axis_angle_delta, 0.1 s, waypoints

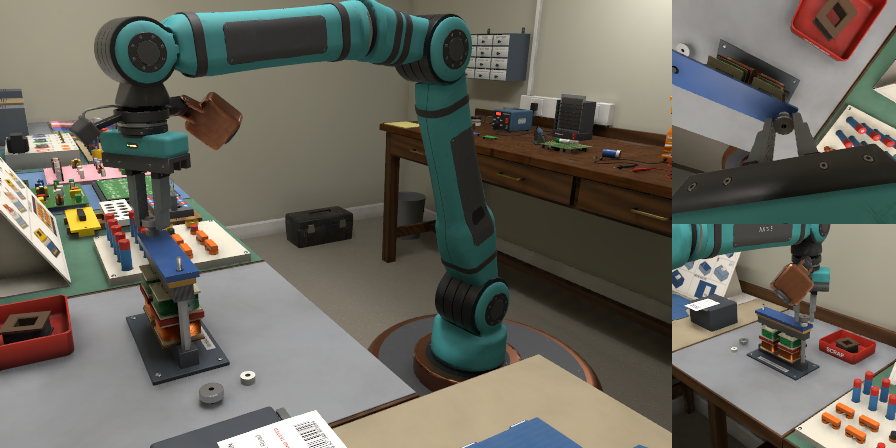R 794 -97 157, 0 0 -100, 39 -92 0, 25. Base. Camera 1139 605 390, -68 -67 -31, -70 71 1

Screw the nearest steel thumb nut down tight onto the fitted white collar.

position: 0.0 0.0 0.0; rotation: 0.07 0.20 -0.98 0.4; gripper: 2.1
base: 0.0 0.0 0.0
